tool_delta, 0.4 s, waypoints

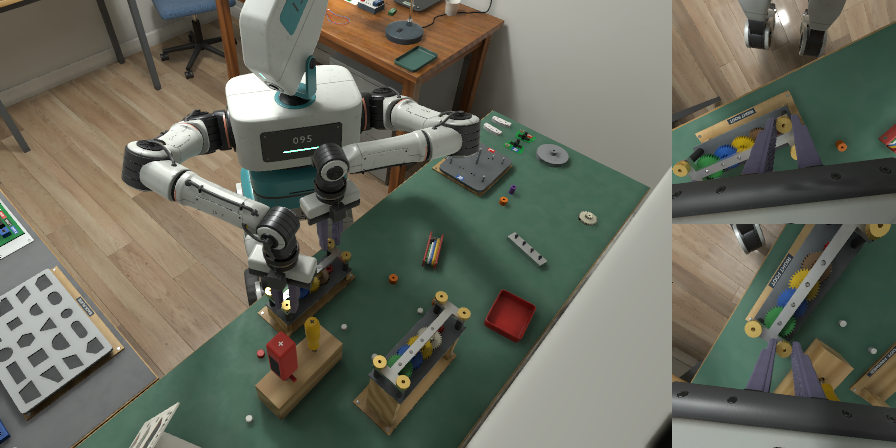R -92 918 555, 0 100 0, 96 0 -28, 23. L 1 918 731, 0 100 0, 87 0 50, 24. Base. Camera 1029, 1 76 65, 100 -2 0

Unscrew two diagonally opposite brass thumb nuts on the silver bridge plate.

R499500500500500388477 L500500500500500388477
